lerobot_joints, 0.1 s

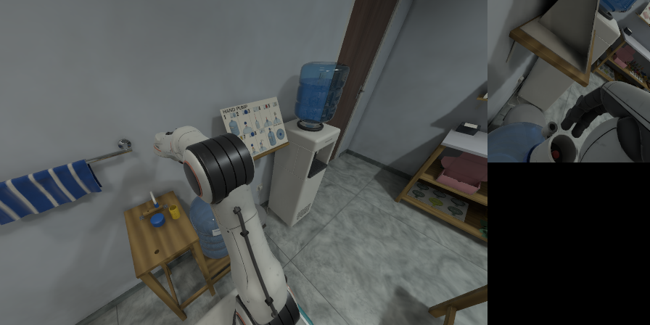R joints -2 19 95 -64 90 84, 606 -117 131, -2 1 -100, -11 -99 -1, 68, tips 22 22 176, 34 111 178, 8 111 178, -14 57 93, -30 56 85. Torso joints 397. Base. Camera 11 104 698, 64 -48 -60, -60 -80 0
{"j1.pos": -1.6, "j2.pos": 19.1, "j3.pos": 95.4, "j4.pos": -64.1, "j5.pos": 90.2, "j6.pos": 83.8, "grip.pos": 50, "thumb_x.pos": 21.7, "thumb_y.pos": 22.0, "thumb_z.pos": 176.2, "index_x.pos": 34.0, "index_y.pos": 110.8, "index_z.pos": 178.1, "middle_x.pos": 8.5, "middle_y.pos": 110.9, "middle_z.pos": 178.1, "ring_x.pos": -13.7, "ring_y.pos": 57.2, "ring_z.pos": 93.4, "little_x.pos": -30.4, "little_y.pos": 55.6, "little_z.pos": 84.7, "t1.pos": 396.5, "forward.pos": 0.0, "left.pos": 0.0, "turn_left.pos": 0.0}

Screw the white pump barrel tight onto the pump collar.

{"j1.pos": -0.4, "j2.pos": 10.5, "j3.pos": 106.8, "j4.pos": -61.2, "j5.pos": 68.7, "j6.pos": 74.7, "grip.pos": 50, "thumb_x.pos": 21.8, "thumb_y.pos": 22.2, "thumb_z.pos": 176.2, "index_x.pos": 34.0, "index_y.pos": 111.0, "index_z.pos": 178.1, "middle_x.pos": 8.5, "middle_y.pos": 110.2, "middle_z.pos": 178.1, "ring_x.pos": -13.8, "ring_y.pos": 57.2, "ring_z.pos": 92.7, "little_x.pos": -30.2, "little_y.pos": 55.6, "little_z.pos": 85.1, "t1.pos": 396.5, "forward.pos": 0.0, "left.pos": -0.1, "turn_left.pos": 0.0}
